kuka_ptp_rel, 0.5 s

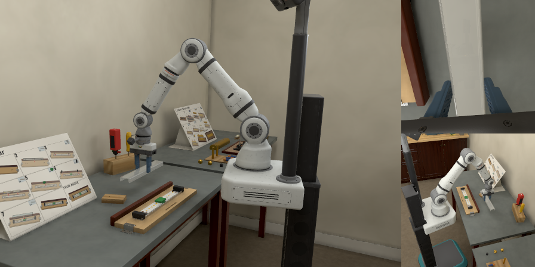R joints 2 36 114 0 30 100, 545 -20 97, 0 0 -100, 98 -21 0, 45. Torso joints 609. Base. Camera 35 1494 587, 16 -97 -20, -98 -17 3

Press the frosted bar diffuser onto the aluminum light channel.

PTP_REL {A1 -16.15, A2 -2.87, A3 7.35, A4 -0.16, A5 -4.18, A6 16.80}
GRIP(38.8)
